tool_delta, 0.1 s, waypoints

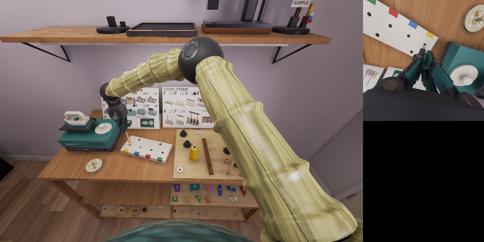R -333 559 583, 1 100 0, -100 1 6, 3. Base. Camera 743, 0 66 75, 100 0 0

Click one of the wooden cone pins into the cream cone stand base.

R506503514499500500497 B500500499
